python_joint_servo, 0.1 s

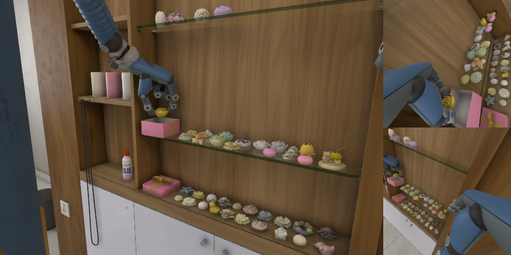R joints 141 58 43 113 104 41 -143, 648 -273 531, -6 25 -97, 97 26 0, 154, tips 26 -17 196, 37 167 198, 7 168 200, -22 168 194. L joints 121 14 -15 71 -101 34 53, 894 465 353, 28 14 -95, -75 65 -12, 27, tips 27 -39 198, 27 -114 199, 11 -72 101, -19 -68 90. Torso joints 421. Camera 116 -226 509, 80 56 -22, 57 -82 0
right.servo_j([2.469, 1.016, 0.757, 1.976, 1.814, 0.723, -2.496])
right.gripper.move(0.154)
right.move_thumb(0.026, -0.017, 0.196)
right.move_index(0.037, 0.167, 0.198)
right.move_middle(0.007, 0.168, 0.200)
right.move_ring(-0.022, 0.168, 0.194)
left.servo_j([2.109, 0.245, -0.253, 1.244, -1.770, 0.596, 0.925])
left.gripper.move(0.027)
left.move_thumb(0.027, -0.039, 0.198)
left.move_index(0.027, -0.114, 0.199)
left.move_middle(0.011, -0.072, 0.101)
left.move_ring(-0.019, -0.068, 0.090)
torso.move(0.421)

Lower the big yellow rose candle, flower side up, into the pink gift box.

right.move_index(0.037, 0.167, 0.199)
left.servo_j([2.131, 0.259, -0.212, 1.294, -1.709, 0.525, 0.785])
left.gripper.move(0.012)
left.move_thumb(0.027, -0.048, 0.196)
left.move_index(0.028, -0.106, 0.198)
left.move_ring(-0.019, -0.069, 0.090)
